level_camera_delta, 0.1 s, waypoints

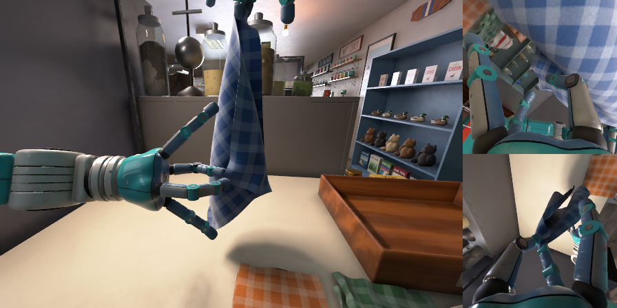R 16 -120 300, -6 89 45, -76 25 -60, 0, tips 0 -5 124, 76 0 122, 0 3 127, -76 0 122. L -17 111 241, 99 5 13, -13 5 99, 28, tips 0 20 123, 93 0 112, 0 -20 123, -96 0 108. Base. Head 9 17. Camera 317, 0 30 96, 100 0 0

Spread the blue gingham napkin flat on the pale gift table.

R500500500500502501500t500517490m500472483r500500500 L499500500501500500495t500494500i503500496m500504500r500500500 B501500500 E501502
